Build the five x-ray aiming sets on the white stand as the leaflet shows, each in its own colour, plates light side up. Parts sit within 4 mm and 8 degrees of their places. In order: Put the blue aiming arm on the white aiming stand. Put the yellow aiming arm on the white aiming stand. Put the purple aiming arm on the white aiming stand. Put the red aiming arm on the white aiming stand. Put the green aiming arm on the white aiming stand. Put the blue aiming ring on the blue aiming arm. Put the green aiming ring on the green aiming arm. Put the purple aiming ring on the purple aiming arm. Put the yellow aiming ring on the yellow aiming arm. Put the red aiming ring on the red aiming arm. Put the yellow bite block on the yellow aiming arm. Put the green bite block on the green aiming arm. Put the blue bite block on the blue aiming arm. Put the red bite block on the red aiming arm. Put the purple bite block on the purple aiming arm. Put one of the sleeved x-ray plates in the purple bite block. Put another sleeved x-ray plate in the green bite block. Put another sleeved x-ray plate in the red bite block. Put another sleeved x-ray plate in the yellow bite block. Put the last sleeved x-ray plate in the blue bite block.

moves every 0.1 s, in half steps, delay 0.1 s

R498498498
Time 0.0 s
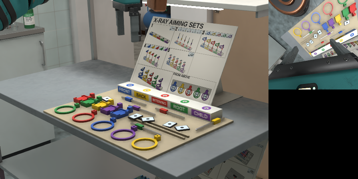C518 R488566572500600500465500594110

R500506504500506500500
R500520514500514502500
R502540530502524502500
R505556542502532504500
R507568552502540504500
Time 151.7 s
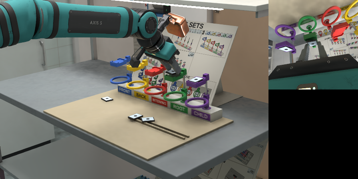C518 R524598596546574549434491575030

R502502498
R506500498
R508500498498500496500
R506502498498500490500
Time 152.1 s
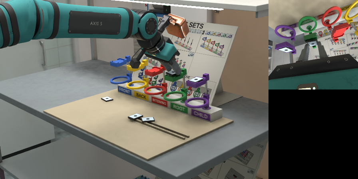C518 R524599596546574549434491575030

R500504498496500484500
R494506498496500480500
R490504498496500484500
hold
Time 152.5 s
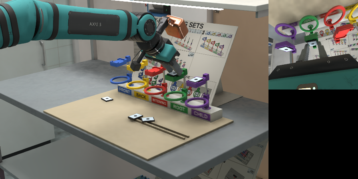C518 R525600596551572547434498575030

hold
R498500500500500498500
hold
hold
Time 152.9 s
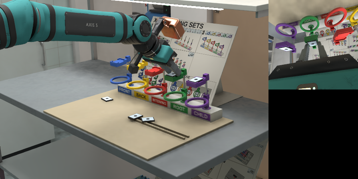C518 R524600596554570547434501575030

hold
R498498498500500500517
hold
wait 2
R500498498
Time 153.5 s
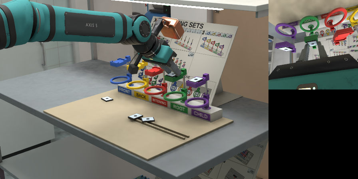C518 R524600596554570547434501575042

hold
hold
hold
R486484486500508504500
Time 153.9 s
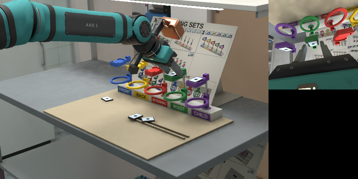C518 R524601596554570547434501575047

R472476474498516506500
R455478463498526510500
R449492455496532514497
R445520451494538516500
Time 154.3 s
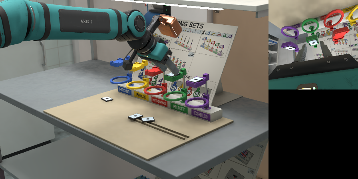C518 R518598591555574539444498583044

R445548451494542516500
R445574453492546514500
R445588457492548512500
R447596459492546510500
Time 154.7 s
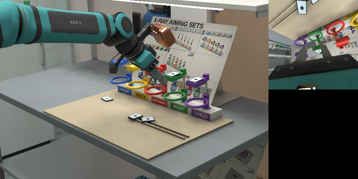C518 R509610584557579522467497594044

R451596463492544508500
R459584469494536506500
R468568477496530504500
R480544484
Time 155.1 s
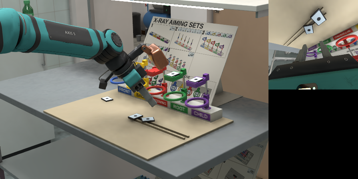C518 R503623580557582509486499599044

R490522490498510502500
hold
R498498498
hold
